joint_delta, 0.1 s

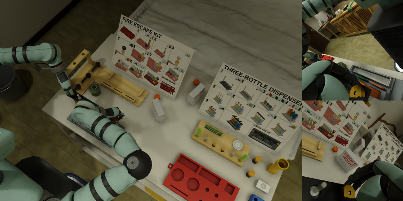R joints 111 57 -84 119 112 -121 160, 506 -132 182, 0 0 -100, 83 -56 0, 18, tips 12 23 104, 21 53 105, 5 55 105. L joints 100 63 -77 91 160 -87 -46, 502 123 183, 1 -1 -100, 42 91 -1, 18, tips 13 -23 104, 20 -52 105, 5 -54 105. Torso joints 171. Base. Camera 237 -497 1192, 38 25 -89, 54 -84 0

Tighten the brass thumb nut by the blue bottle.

R500500501499501500499485t504520494i498490496m500492496 L500498499497501498500485t497482495i498510496m500511495 B500500500
